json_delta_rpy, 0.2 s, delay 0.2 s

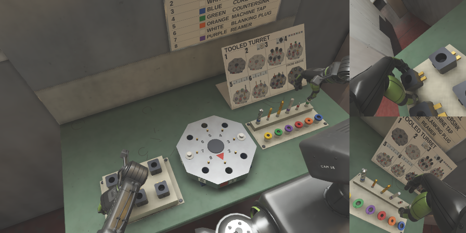R 432 -307 200, 0 0 -100, 100 0 0, 48, tips 15 15 124, 24 78 125, 6 78 125, -10 40 66, -22 39 59. L 333 503 76, -1 0 -100, -1 -100 0, 63, tips 15 -8 124, 24 -86 126, 6 -86 125, -10 -41 66, -22 -39 60. Base. Camera -42 339 929, 61 -15 -78, -34 -93 -10

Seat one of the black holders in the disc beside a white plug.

{"left": {"position": {"x": 0.1, "y": -0.2, "z": -0.4}}}
